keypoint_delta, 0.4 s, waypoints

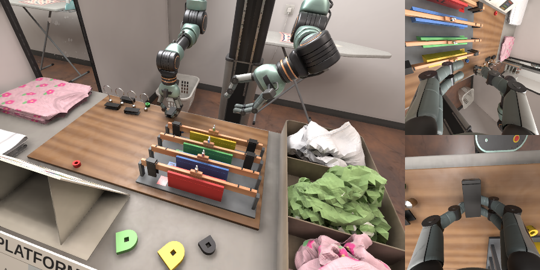R -109 540 783, 0 100 0, 96 0 -28, 18, tips 0 -18 144, 12 17 146, -12 17 146. L 112 314 533, -67 71 21, -68 -71 21, 32, tips 0 25 146, 12 -24 147, -12 -24 147. Base. Camera 1397, 4 64 76, 100 -6 0

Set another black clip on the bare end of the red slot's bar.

R503447487527500494497498499t500522490i500482493m500482493 L500500500497496501503503499t500500500i500499500m500500500 B500500500
